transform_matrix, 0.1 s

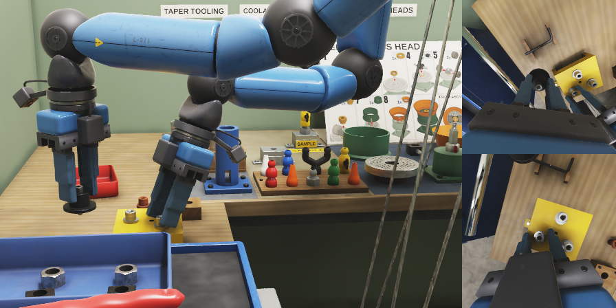R 490 -51 73, 38 15 -91, 37 -93 0, 37. L 617 -7 139, 0 0 -100, -74 -68 0, 29. Base. Camera 576 906 438, -19 -94 -27, -98 20 0
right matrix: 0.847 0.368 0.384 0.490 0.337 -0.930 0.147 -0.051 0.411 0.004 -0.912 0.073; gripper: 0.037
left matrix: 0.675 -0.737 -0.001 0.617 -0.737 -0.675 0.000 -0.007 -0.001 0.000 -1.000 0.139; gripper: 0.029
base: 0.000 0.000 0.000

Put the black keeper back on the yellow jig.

right matrix: 0.851 0.368 0.376 0.488 0.336 -0.930 0.149 -0.052 0.404 0.000 -0.915 0.082
left gripper: 0.000
